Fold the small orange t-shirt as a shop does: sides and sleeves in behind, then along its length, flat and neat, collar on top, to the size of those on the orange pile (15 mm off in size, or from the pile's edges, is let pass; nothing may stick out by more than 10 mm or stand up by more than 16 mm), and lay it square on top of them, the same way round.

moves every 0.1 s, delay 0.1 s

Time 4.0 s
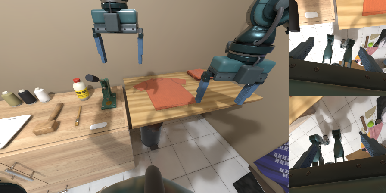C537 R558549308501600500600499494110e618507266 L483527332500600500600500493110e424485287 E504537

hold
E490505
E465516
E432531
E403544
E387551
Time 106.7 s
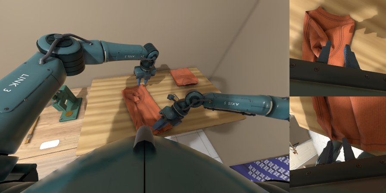C549 R515611299440576477571565528028e617557284 L496601365483597518592510538033e447531313 E500549

R512474508504500488503 L487481501502501495503
R511475508504500489500 L489483500501501495500
R509477506504499489500e496479509 L490486500501501496500
R507482504503499492500e494482508 L492490500
R504489503502500494500 L495493500500500499500
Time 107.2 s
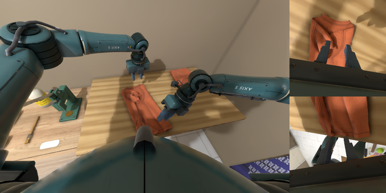C549 R521597303457589484583546533031e616545288 L490592366491597521593501536036e435525312 E500549

R503495502 L498496500
hold
R500500500
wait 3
L501501500
hold
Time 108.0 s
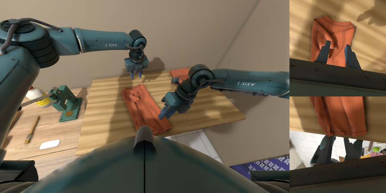C549 R522595303460591485585542533031e615542289 L489590366492597521593500536036e433524312 E500549

hold
hold
L501502499500501500500
L501505498499503499500
L502509497497505499500
L503512497496507499500
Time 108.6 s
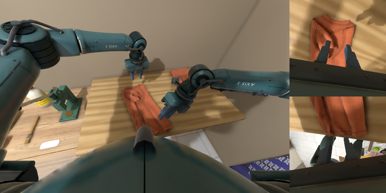C549 R522595303460591485585542533031e615542289 L489592365493598520594500533036e433525312 E500549

L504515496495509499500
L504517495495511498500
L504519495494511498500
L504519495494511499500
L505519495494511500500
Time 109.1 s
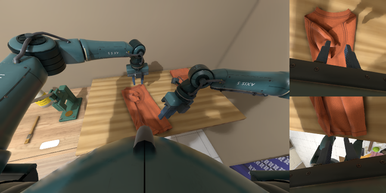C549 R522595303460591485585542533031e615542289 L492601363499599511599500516036e433531313 E500549

L505518495494511500500
L504515496495510500500
L503513496496508499500
L503510497497506500500
L502506499498504500500
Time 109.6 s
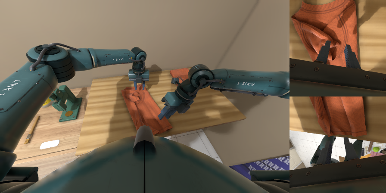C549 R522595303460591485585542533031e615542289 L494610360500600501600500497036e436537313 E500549

hold
L500501500
hold
hold
L499502498
L499505497500500500497
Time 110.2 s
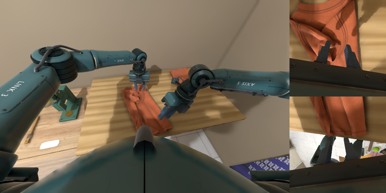C549 R522595303460591485585542533031e615542289 L494611360500600500600500495036e437539313 E500549

L499509496
L499512495
L499512495
L499511497
L500510498
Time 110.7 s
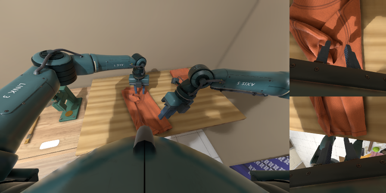C549 R522595303460591485585542533031e615542289 L494616358500600500600500495033e436541313 E500549

L500509499
L500507499
L500506500
L500505500
L500504500
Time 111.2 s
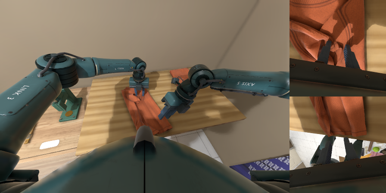C549 R522595303460591485585542533031e615542289 L494620357500600500600500495033e436543313 E500549

hold
L501501500500500500497
L501500500500500500495
hold
hold
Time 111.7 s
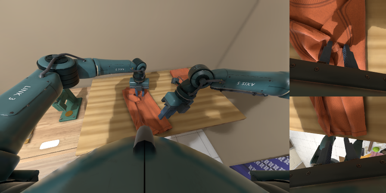C549 R522595303460591485585542533031e615542289 L494621357500600500600500495028e437544313 E500549

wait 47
L500500500500500500495
hold
hold
hold
L500500500500500500495
hold
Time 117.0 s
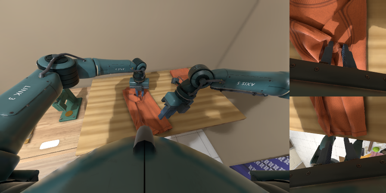C549 R522595303460591485585542533031e615542289 L494621357500600500600500495023e437544313 E500549

L501500500
hold
hold
L500501500500500500496
hold
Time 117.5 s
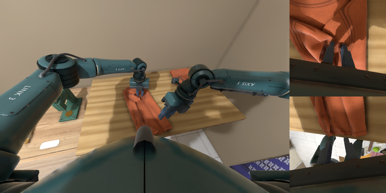C549 R522595303460591485585542533031e615542289 L494621357500600500600500495018e437544313 E500549

L500500500500500500497
hold
L500500500500500500497
hold
L500500500500500500503
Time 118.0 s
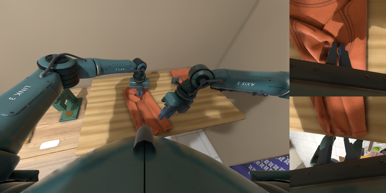C549 R522595303460591485585542533031e615542289 L494621357500600500600500495006e437544313 E500549

hold
L500500500500500500497
hold
L501500500
L501501500500500500504
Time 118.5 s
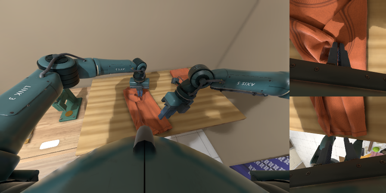C549 R522595303460591485585542533031e615542289 L494621357500600500600500495003e437544313 E500549

hold
hold
L500500500500500500495
hold
hold
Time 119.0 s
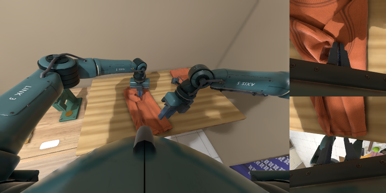C549 R522595303460591485585542533031e615542289 L494621357500600500600500495003e437544313 E500549

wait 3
L500499500
L500497501500499500500
L500494501500498500500
L499493502500497500500
L499493502500497500500
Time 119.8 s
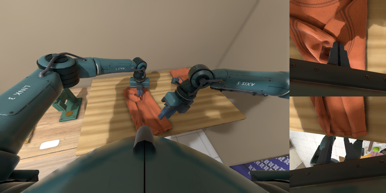C549 R522595303460591485585542533031e615542289 L494620357500600500600500496002e437543313 E500549

L499494503500497500500
L499495503500496500500
L500496504500495500500
L501496504500494500500
L501496504500492500500
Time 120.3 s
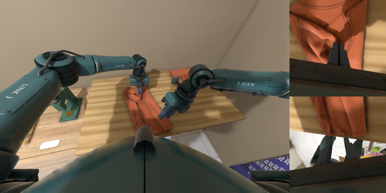C549 R522595303460591485585542533031e615542289 L494617359500600500600500504002e437542313 E500549

L501496505500491500500
L501497505500491500500
L501497505500492500500
L501497505500492500500
L501498505500492500500
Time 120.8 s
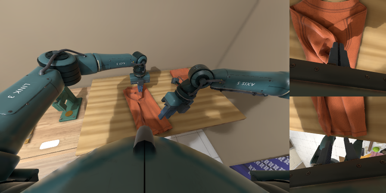C549 R522595303460591485585542533031e615542289 L494615362500600500598500519002e439541313 E500549

L501498504500493500500
L501499503500495500500
L501499502
L501500501500499500500
L500500500
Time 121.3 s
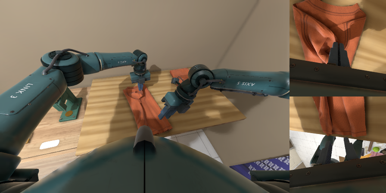C549 R522595303460591485585542533031e615542289 L495614364500600500596500529002e442541314 E500549

hold
hold
L501501499
L501503497500501500500
L502505494500502500500
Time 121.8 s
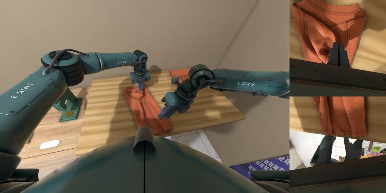C549 R522595303460591485585542533031e615542289 L495614363500600500596500529002e442541314 E500549

L503506493500502500500
L503506493500502500500
L503507493500503500500
L502507494500503500500
L503507495500503500500
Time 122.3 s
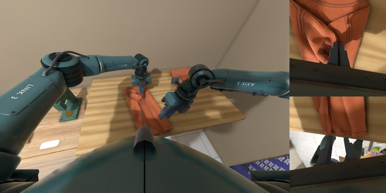C549 R522595303460591485585542533031e615542289 L497617360500600500597500524002e441542313 E500549

L503506497500502500500
L503505498500502500510
L501502500500501500508
L501501500
hold
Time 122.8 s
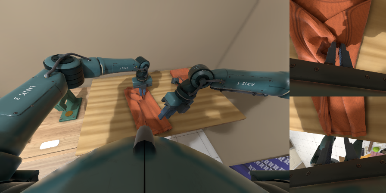C549 R522595303460591485585542533031e615542289 L498620359500600500598500521010e441544313 E500549

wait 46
L500500500500500500507
hold
L500499500
hold
L501500500500500500509
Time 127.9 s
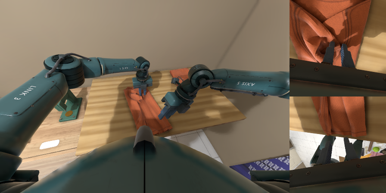C549 R522595303460591485585542533031e615542289 L498620358500600500598500521017e441544313 E500549

L501500500
L500499500500500500505
L500497501e501494500
L500495501500500500503
L500492501
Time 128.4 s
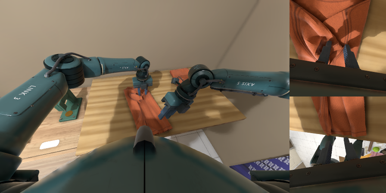C549 R522596303460591485585542533031e615542289 L498619359500600500598500521031e442543313 E500549

L499489501
L499488502
L499489502
L497489502
L495489502500500500503
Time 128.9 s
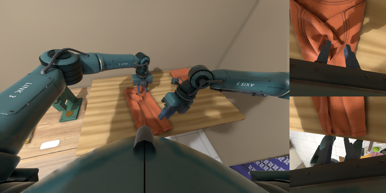C549 R522596303460591485585542533031e615542289 L498614359500600500598500521034e441540314 E500549

L493490503
L491491503
L492492502
L494494502
hold
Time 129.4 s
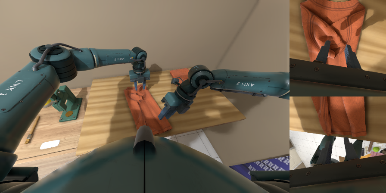C549 R522596303460591485585542533031e615542289 L494609361500600500598500521037e438537313 E500549

hold
hold
R500500503500501501500 L499500500
R499500506499503502500 L498499500
R499500511498506503500 L496498500500499499500
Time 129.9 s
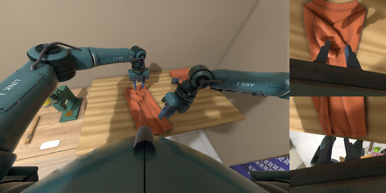C549 R522596304459590485584543532031e615543289 L493608361500600500598500521037e437537313 E500549

R498500516498509505500 L495498499
R498500520499511506500 L493498499500498498500
R497500523499513507497 L492497500501498498500
R497500526499514508500 L491496500501498498500
R497500527499515509500 L490495499500498498500
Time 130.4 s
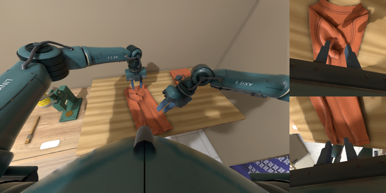C549 R520596314448585492584553513028e617545287 L489607361503600501597497524037e432536313 E500549

R497500527500515509500 L489495499500498497500
R496500526500514508500 L488495500501497497500
R495500525500513507500 L487495500501497498500
R495501523501511507500 L487495499501497498500
R494502522501510507500 L487495499501497497500
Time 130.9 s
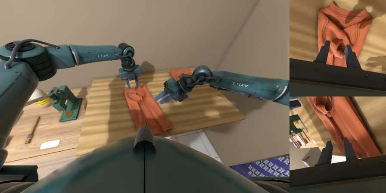C549 R518596329435576506576565492028e617548286 L483604361507600503596492529037e424535311 E500549

R492504521501510506500 L487495499500497497500
R489507521502510506500e494505506 L487495499500497497500
R486511521502510507500e492506508 L488495499501498497500
R484513521502510507500e489511509 L489495500501498498500
R484515521502510506500e488513509 L489495500501498498500
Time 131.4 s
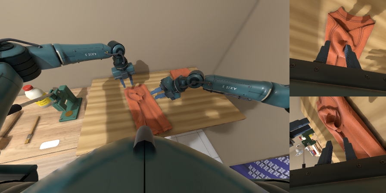C549 R512599340429567521564574481028e614551288 L476601360513599505593487533037e415533308 E500549

R483516520502509505500 L491496500500498498500
R483516517502509505500 L491497500500498498500
R485514515502508505500 L492497499501498499500
R487512512502506504500 L494497499501498499500
R491509508502504502500 L496498500
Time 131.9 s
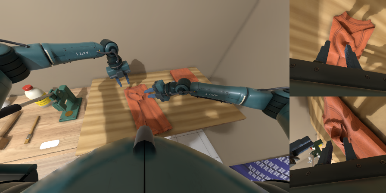C549 R503608350427559535553581474028e607559293 L471598360515599507592483536037e409533305 E500549

R494506506501503501500
L499500500
hold
hold
hold
R499501500
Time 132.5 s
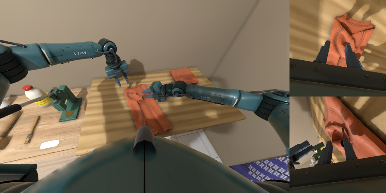C549 R501610352428558538551582473028e604563294 L470598360516599507591483537037e408532305 E500549

R498503501
R496504502
R495505502
R496505503
R497505502
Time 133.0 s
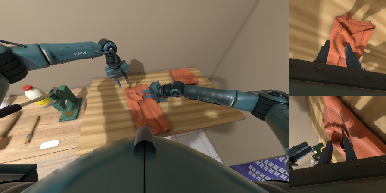C549 R499611353428558538551582473028e603564295 L470598360516599507591483537037e408532305 E500549

R498505501
R499505501
R499504501
R499504500
R499503500
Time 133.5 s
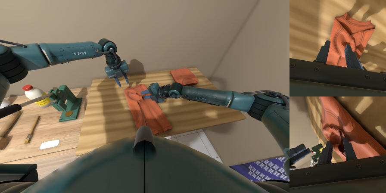C549 R498614354428558538551582473028e601565296 L470598360516599507591483537037e408532305 E500549

R499503501
R498502502
R497501502
R495500503
R494500503
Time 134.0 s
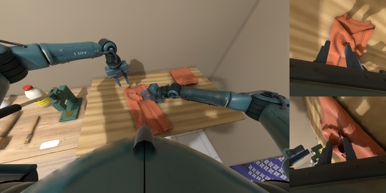C549 R497615355428558538551582473028e600566296 L470598360516599507591483537037e408532305 E500549

R494500503
R495500503
R496500503
R496500502
hold
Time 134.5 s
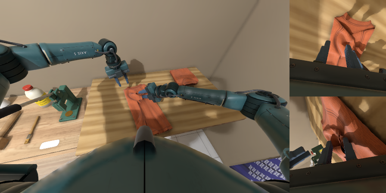C549 R494615356428558538551582473028e597566298 L470598360516599507591483537037e408532305 E500549

hold
hold
R502500499
R503500499
R504500498501499501500
R505500498
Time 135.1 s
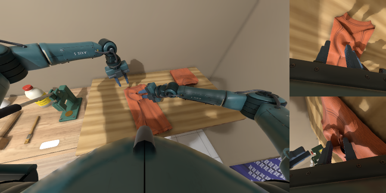C549 R495615356428558538551582473028e597566298 L470598360516599507591483537037e408532305 E500549

R507499497
R507499497500499500500
R507499497500498501500
R505499496501497501500
R504499495501496501500
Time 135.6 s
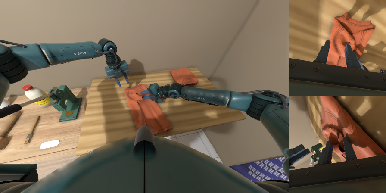C549 R498615354426556537550583475028e600565296 L470598360516599507591483537037e408532305 E500549

R504498495501495502500
R504497496501493503500
R504497495501492504500
R503496495502491504500
R503496495502490504500
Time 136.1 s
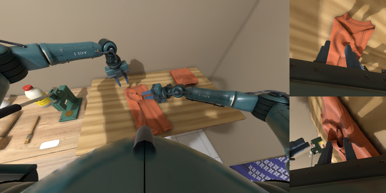C549 R500613352420552529549586482028e603565294 L470598360516599507591483537037e408532305 E500549

R502497496501492503500
R501498497501495502500
hold
R500499500500499501500
hold
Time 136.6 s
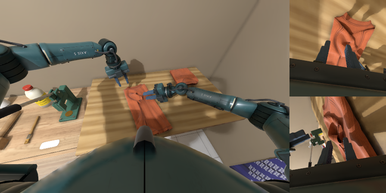C549 R501612350414547520546588490028e604571290 L470598360516599507591483537037e408532305 E500549

hold
hold
hold
R504499499500499498500 L501500499
R509496498499498497500 L501500499500501500497
R516493497499496495500 L502501499499502501500
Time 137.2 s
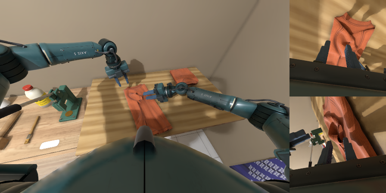C549 R502611349414547519546588490028e604571290 L471598360516599507591483537037e408532305 E500549

R521490495499494494500e511482500 L504501498499502501500
R525488494499493492500e513480498 L505502498499503502500
R527487494499493491500e513480497 L504502498499504502500
R527488494499493491500 L505502497499504502500
R524489493499493492500 L506502497500504502496
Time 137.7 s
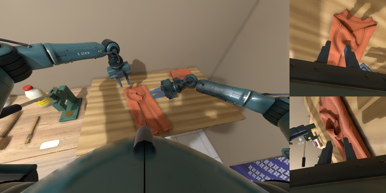C549 R513606347419558510558581494028e610562289 L472599359513599504593486533034e410533306 E500549

R522489493499493492500 L507503497500505503500
R521489493499494491500 L508503496499507503495
R521490492499494490500 L511504495499509503500
R521490491500494490500 L513506495499511503496
R521489491500493490500 L515507494500512503500
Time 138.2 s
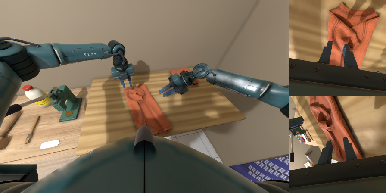C549 R526600343429571500571571500028e615554288 L477601357509600502597491522028e415533308 E500549

R521490491500493489500 L515508494500513503500
R520490491501493489500 L515508494500513503500
R520490491501494490500 L515509494500512504495
R518491491501495491500 L513509495500511503500
R516492492501495491503 L511509495500509502500
